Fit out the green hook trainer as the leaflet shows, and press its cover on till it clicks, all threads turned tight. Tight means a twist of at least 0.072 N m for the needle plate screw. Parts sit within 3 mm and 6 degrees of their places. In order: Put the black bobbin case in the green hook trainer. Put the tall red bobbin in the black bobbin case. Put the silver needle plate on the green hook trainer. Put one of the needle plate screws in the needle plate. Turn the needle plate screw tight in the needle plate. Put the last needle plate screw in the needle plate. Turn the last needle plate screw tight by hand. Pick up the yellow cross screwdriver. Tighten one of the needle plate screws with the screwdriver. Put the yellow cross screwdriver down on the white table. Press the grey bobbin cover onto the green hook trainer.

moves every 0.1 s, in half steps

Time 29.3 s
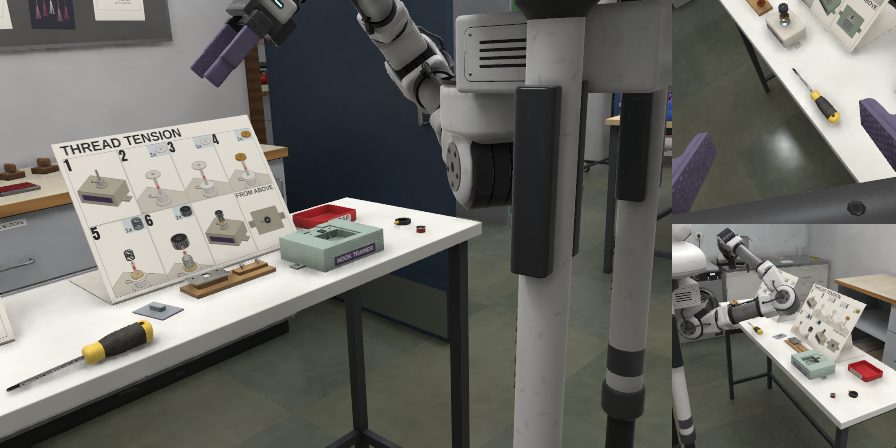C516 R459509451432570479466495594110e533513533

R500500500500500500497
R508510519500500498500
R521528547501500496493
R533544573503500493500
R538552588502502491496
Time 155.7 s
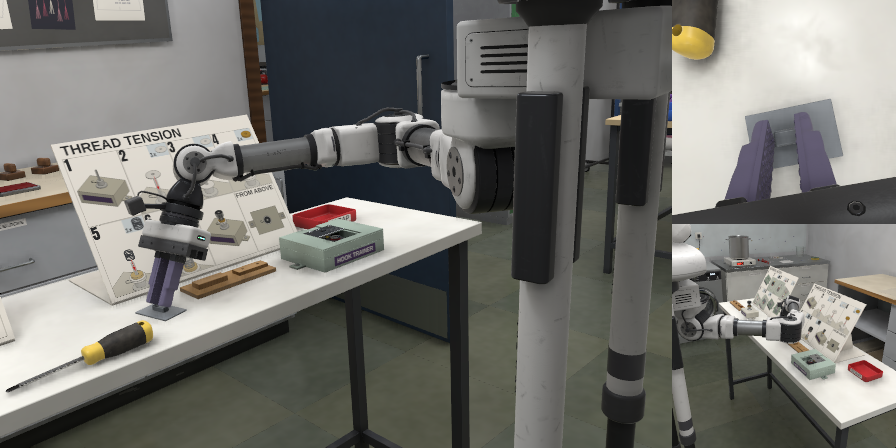C516 R422598490474587459415499553017e525544535

hold
hold
R502504500
R500496500500500498528
R496494501
R493494504500502500500
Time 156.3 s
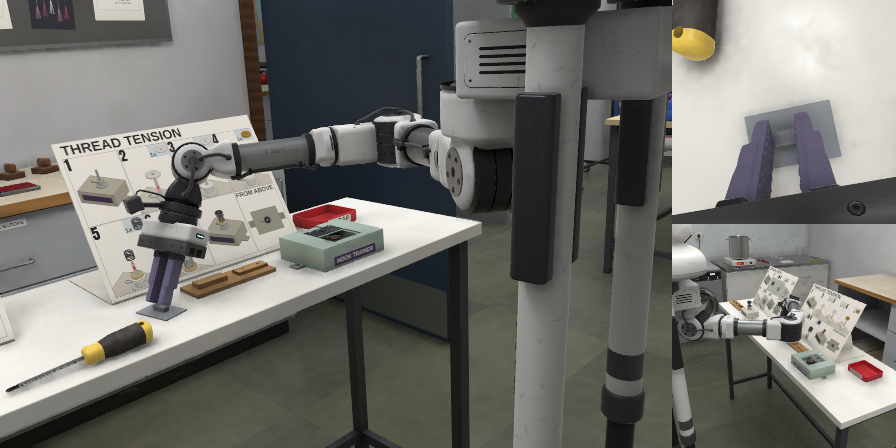C516 R422598491475588459415500553017e525544535

hold
R498498502
hold
hold
hold
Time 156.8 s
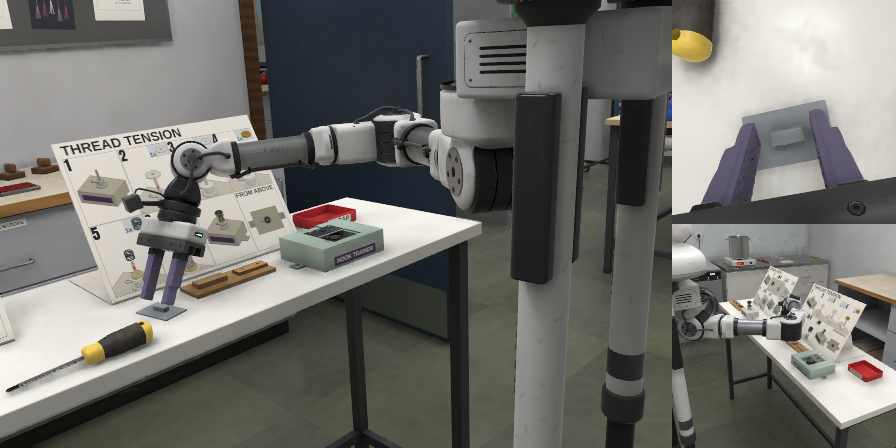C516 R422597491474588459416500554045e524543535

hold
hold
R500508500
R500514500
R498514500
R498510500
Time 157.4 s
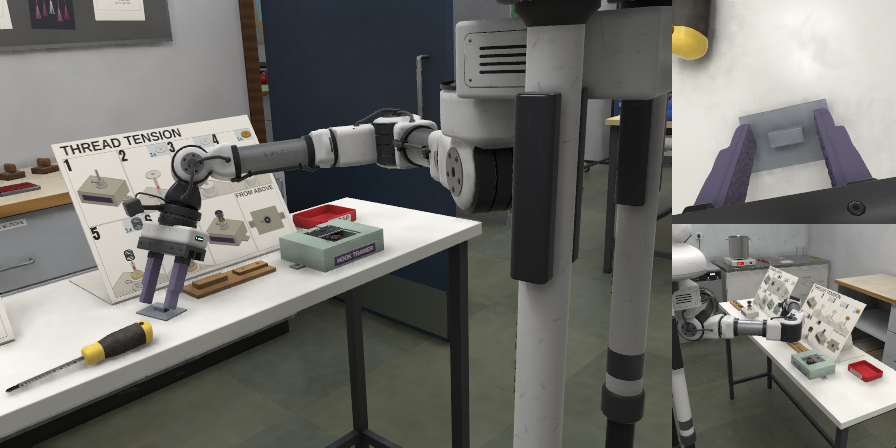C516 R421599491474588459416500554045e524544535

R500506500
hold
hold
R500500500500500500471
hold
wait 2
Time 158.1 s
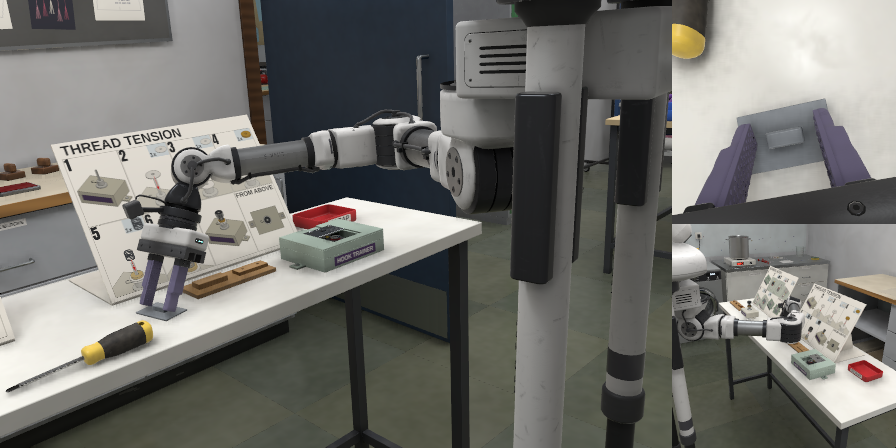C516 R421600491474588459416500554037e524545535

hold
hold
hold
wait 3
R515478513500512500500
R533456528500526500500
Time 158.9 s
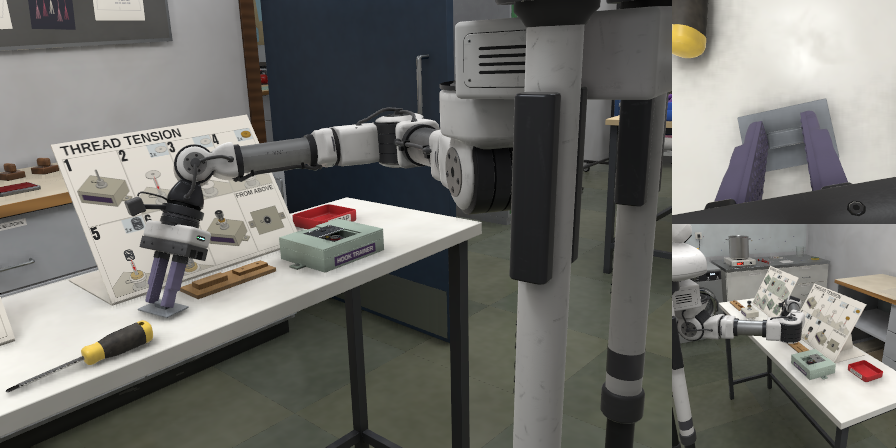C516 R423598493472588461419500558027e525544535

R555444545500542500500
R568448557500554500500
R576460565500560500500
R580468566500560500500
R583476568500560500500
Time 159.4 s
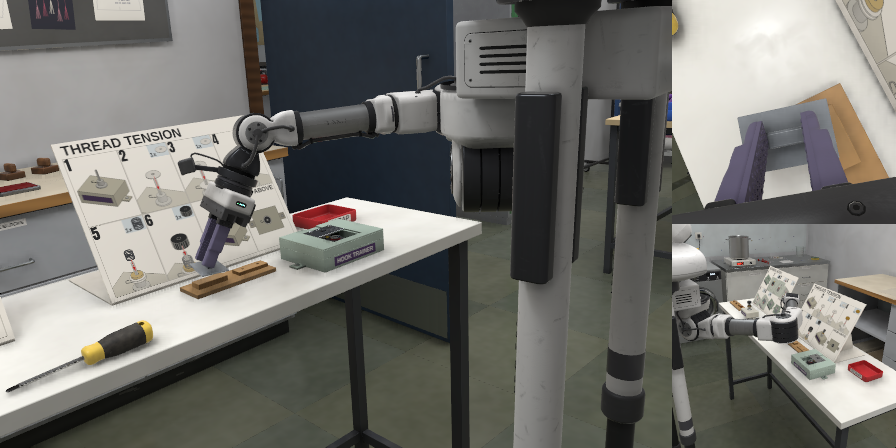C516 R441587508457588479455500589027e552532537

R585480569500560500500
R585484571500560500500e605468475
R587486571500560500500
R587488571500560500500
R589490570500560500500
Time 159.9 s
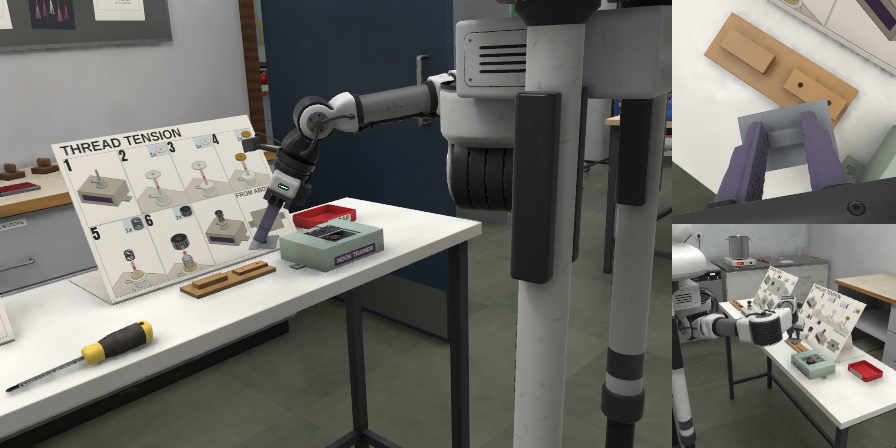C516 R463583525452588503507500600027e578523531

R590496572500562500500
R592502572500562500500
R591508570500560500500
R589512566500558500500
R577516559500552498500
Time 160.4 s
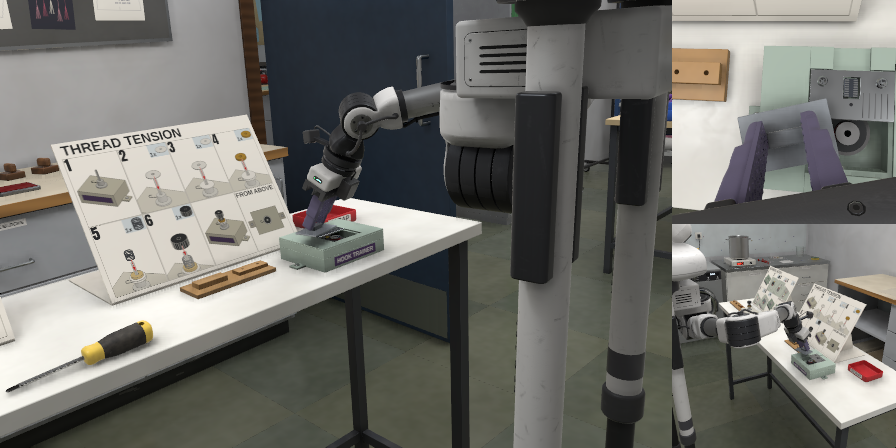C516 R485584543460588527556500583027e596518520

R564518547500544498500
R547516535500532500500
R532510524502522500500
R517506513
R505502505500504500500
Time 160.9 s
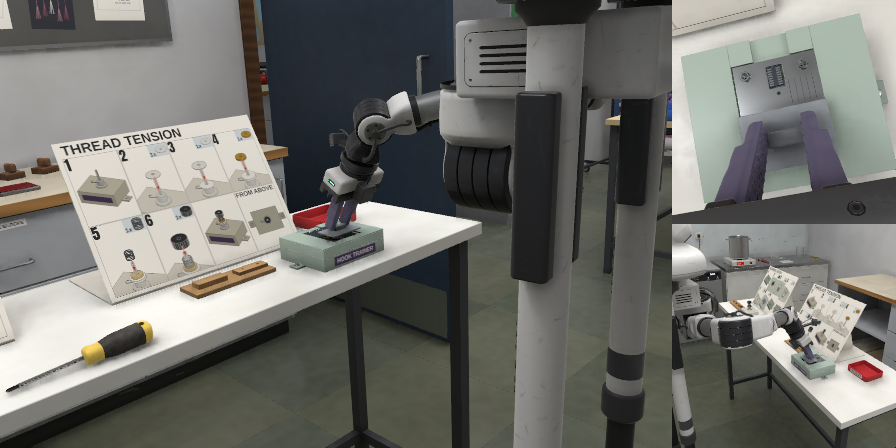C516 R494587550467588535572499569027e601518516

hold
R500500500500500500500
hold
R500502498
R500506498498500500500
R500512498
R500512500498500502500
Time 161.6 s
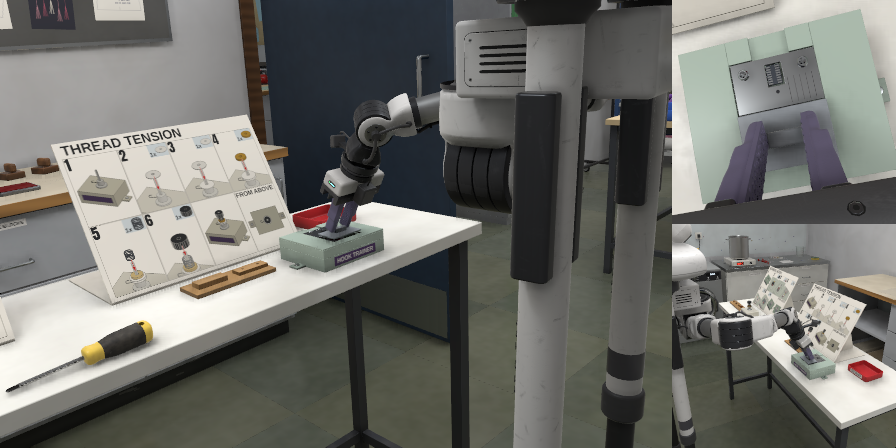C516 R494588550467588534572500569027e601519516

R500510498
R500508500
R500508500
R500500500
hold
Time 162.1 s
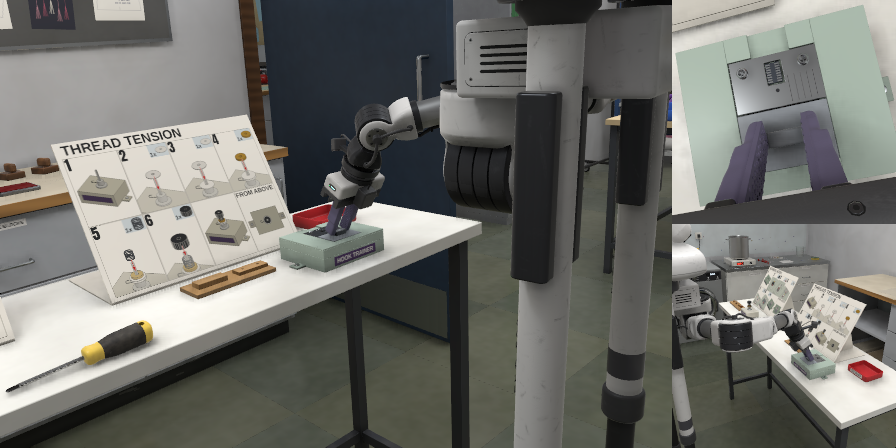C516 R494589549466588534572501569027e602520517

hold
hold
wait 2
R500508500
R500514500
R500520500
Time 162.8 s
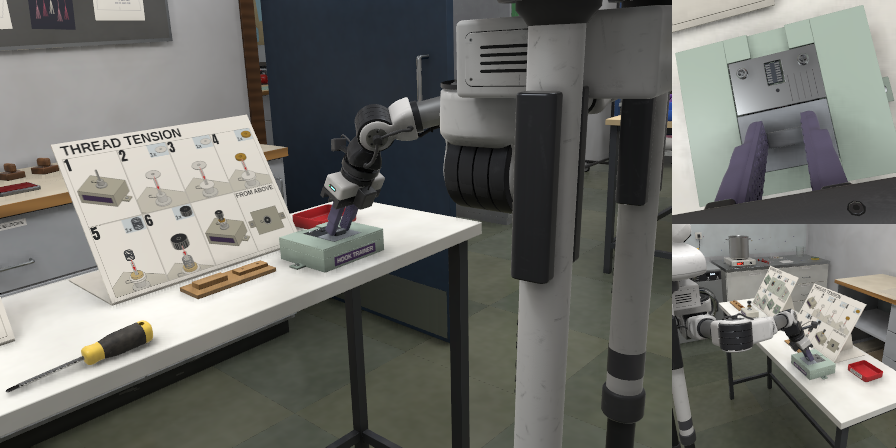C516 R494589549466587535572501569027e601520517

R500526500
hold
R502526500
R502526500495500497500
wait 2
R502516500
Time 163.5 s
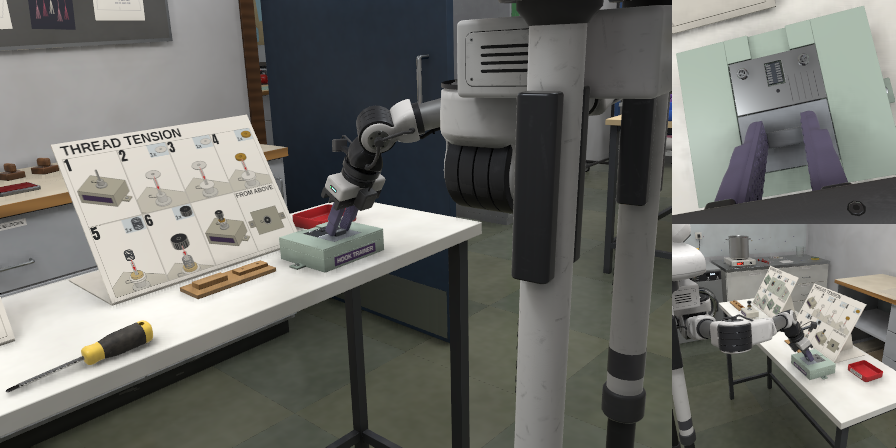C516 R494590549465587535572501569027e602521516

R502508500
R502502500
R502496500
hold
hold
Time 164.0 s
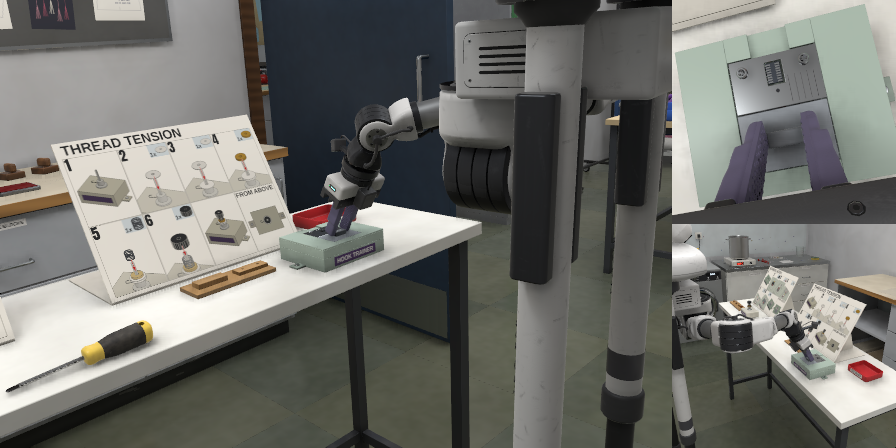C516 R494590549466588534572501569027e602520516

R500498500500500500500
hold
hold
hold
R502500500500500500510
R502500500500500500508
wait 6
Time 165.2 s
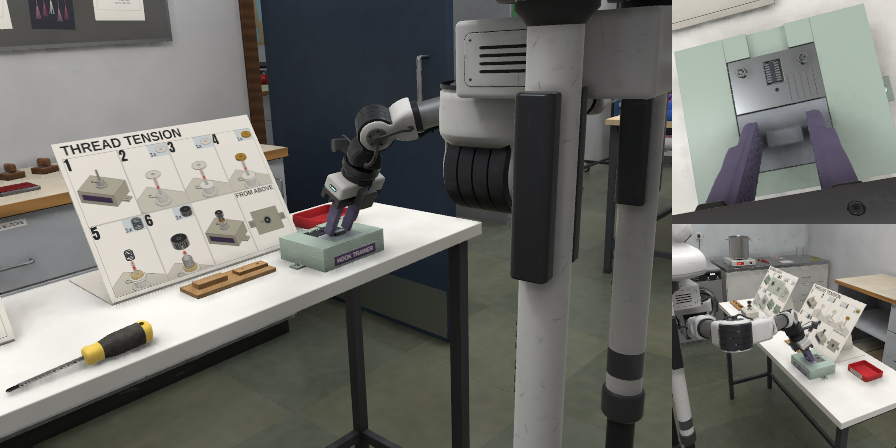C516 R494590549466588534572501569035e602520516

R500466498
R501430496
R506404489
R508404482
R508416480e513474477
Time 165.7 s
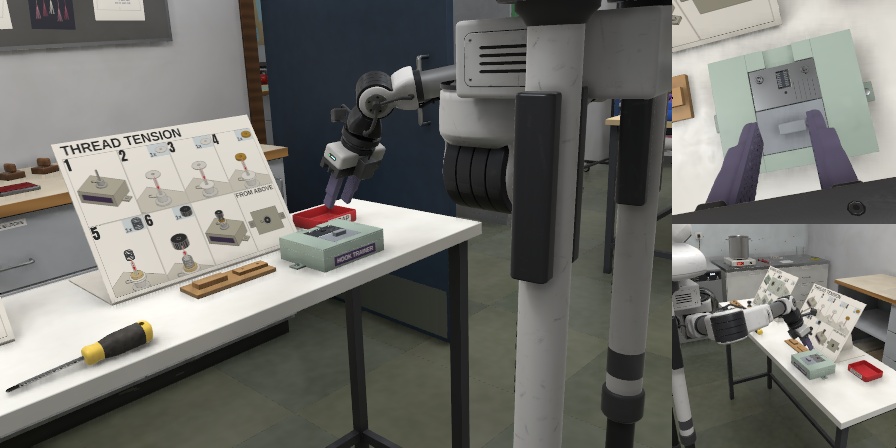C516 R495573547466588534572501569035e604512512

R508434482e512506491
R506462489e508520500
hold
hold
hold
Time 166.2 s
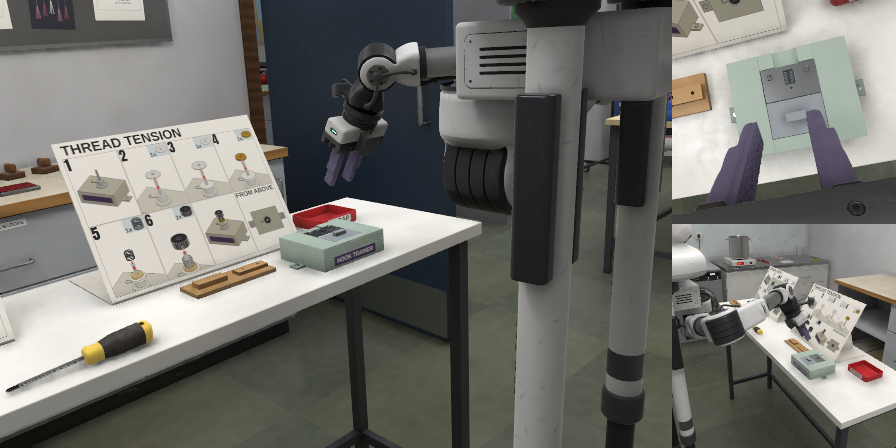C516 R497564545466588534572501569035e605513511

hold
hold
hold
hold
hold
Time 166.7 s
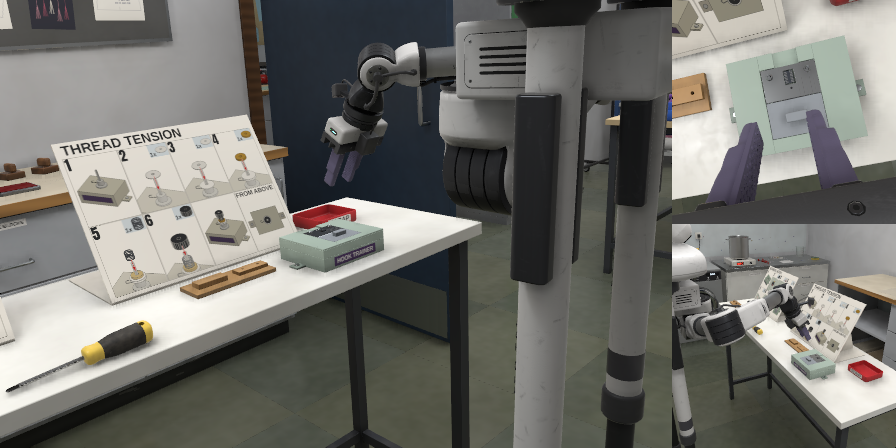C516 R497564545466588534572501569035e605513511

hold
hold
hold
hold
hold
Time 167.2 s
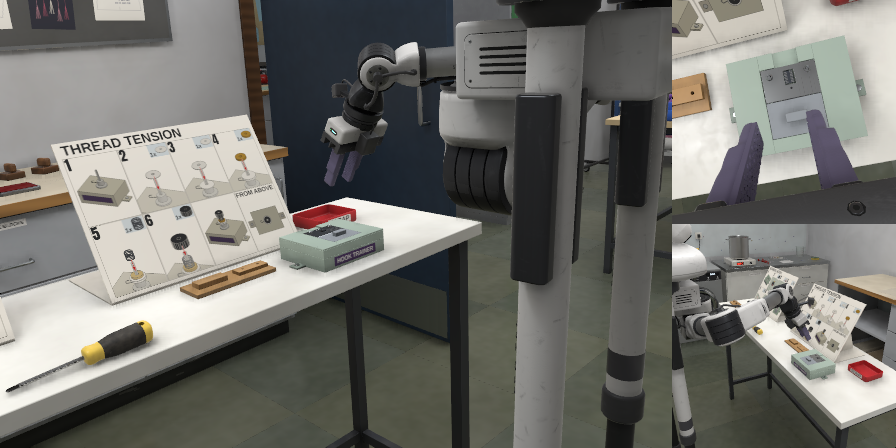C516 R497564545466588534572501569035e605513511

done
